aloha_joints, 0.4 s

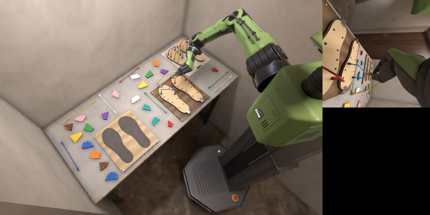R joints -50 71 64 73 -18, 263 -507 165, 80 12 -59, -3 99 15, 0, tips 15 37 125, 17 52 126, 6 44 66, -10 41 59. Torso joints 844. Base. Camera 517 223 1105, -10 -48 -87, -98 19 1
[-0.881, 1.241, 1.114, 1.269, -0.321, 0.00, 0.015, 0.037, 0.125, 0.017, 0.052, 0.126, 0.006, 0.044, 0.066, -0.010, 0.041, 0.059, 0.844, 0.000, 0.000, 0.000]

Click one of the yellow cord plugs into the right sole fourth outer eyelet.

[-1.064, 1.272, 1.039, 1.583, -0.591, 0.00, 0.016, 0.046, 0.122, 0.018, 0.043, 0.123, 0.006, 0.044, 0.067, -0.010, 0.041, 0.059, 0.844, 0.000, 0.000, 0.000]
